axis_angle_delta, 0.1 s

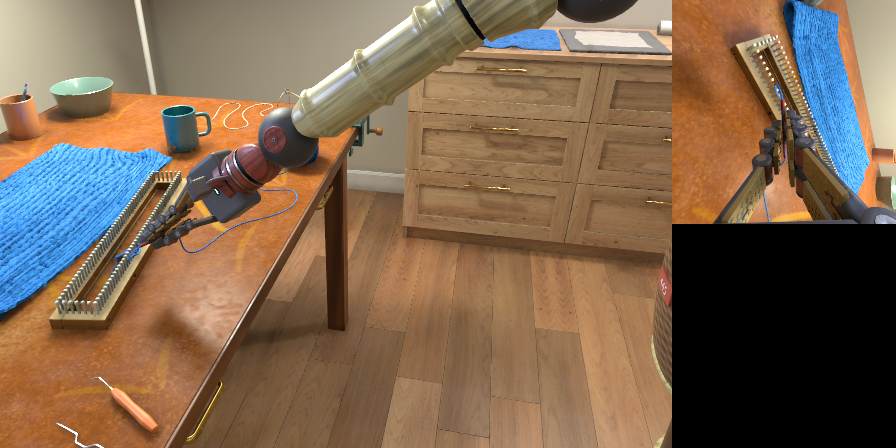R 943 54 91, 78 6 -63, 62 -28 74, 4. Camera 482 753 567, 21 -84 -50, -97 -24 -2

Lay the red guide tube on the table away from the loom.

position: -1.8 -4.5 -1.0; rotation: -0.59 0.52 0.62 8.8; gripper: 0.0
